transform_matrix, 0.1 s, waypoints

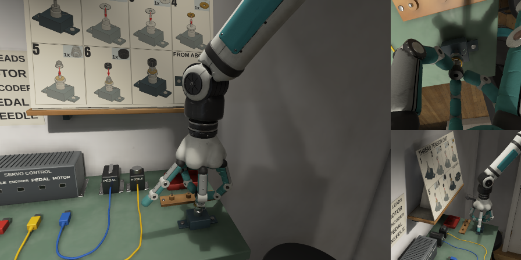R 333 480 70, 0 -1 -100, -67 -75 1, 23, tips 0 -20 132, 109 -35 133, 12 16 133, -12 16 132, -111 -36 131. Camera -93 435 368, 94 13 -31, 16 -99 5
matrix: 0.746 -0.666 -0.004 0.333 -0.666 -0.746 -0.006 0.480 0.001 0.007 -1.000 0.070; gripper: 0.023; thumb: 0.000 -0.020 0.132; index: 0.109 -0.035 0.133; middle: 0.012 0.016 0.133; ring: -0.012 0.016 0.132; little: -0.111 -0.036 0.131

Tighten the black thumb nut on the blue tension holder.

matrix: 0.697 -0.717 -0.005 0.333 -0.717 -0.697 -0.007 0.480 0.001 0.009 -1.000 0.068; gripper: 0.013; thumb: 0.000 -0.015 0.132; index: 0.113 -0.037 0.128; middle: 0.009 0.012 0.133; ring: -0.009 0.013 0.132; little: -0.113 -0.037 0.129
